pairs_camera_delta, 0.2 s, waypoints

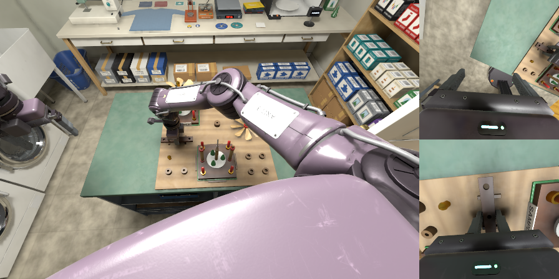R -160 0 821, 0 52 85, -4 -85 52, 30. L -457 -4 481, 0 52 85, 92 -34 21, 110. Base. Head -23 59. Camera 733, 0 -52 -86

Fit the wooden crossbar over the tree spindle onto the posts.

R: position x=+0 y=+0 z=+0 grip=-18 | L: position x=+0 y=+0 z=+0 | base forward=+0 left=+0 turn_left=+0.0 | head pan=+0.2 tilt=+0.0
